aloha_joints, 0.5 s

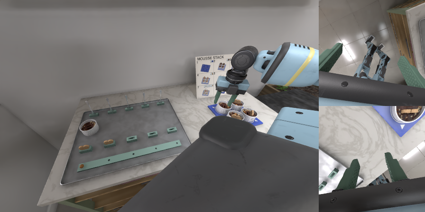R joints 88 111 -66 119 97 -88 67, 276 -554 187, 1 -1 -100, -85 -53 0, 51. L joints 144 74 -86 129 121 -111 90, 303 332 335, -1 0 -100, 49 -87 -1, 110. Torso joints 455. Base. Head -39 42. Camera 149 -53 537, 57 -47 -67, -64 -77 0
[2.512, 1.298, -1.507, 2.252, 2.119, -1.944, 1.579, 1.00, 1.538, 1.932, -1.154, 2.072, 1.698, -1.542, 1.177, 0.46, 0.455, 0.000, 0.000, 0.000, -0.689, 0.733]

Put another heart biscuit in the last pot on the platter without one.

[2.512, 1.298, -1.507, 2.252, 2.119, -1.944, 1.579, 1.00, 1.512, 1.598, -0.982, 2.192, 1.674, -1.697, 1.487, 0.46, 0.455, 0.000, 0.000, 0.000, -0.688, 0.733]
